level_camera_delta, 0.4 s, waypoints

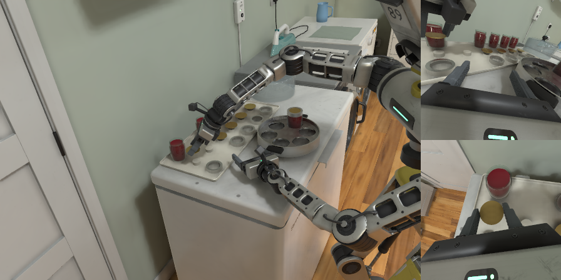R -136 695 1050, -61 79 8, 13 1 99, 51. L 56 722 1023, -40 9 91, 92 0 40, 90. Base. Camera 1619, -6 54 84, 99 10 0

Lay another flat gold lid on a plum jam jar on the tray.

R494465503500500500490 L500500500500500500500 B500500500
